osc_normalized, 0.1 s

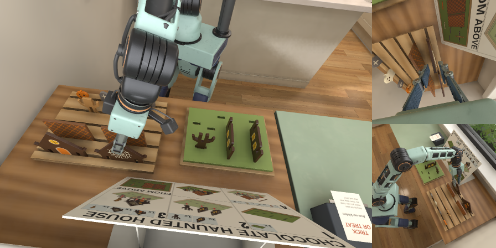R 616 104 114, 12 -34 -93, 93 36 0, 30. Camera 772 340 545, -54 -21 -81, -45 89 7

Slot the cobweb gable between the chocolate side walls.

[0.003, -0.013, -0.030, 0.000, 0.000, 0.000, 0.56]
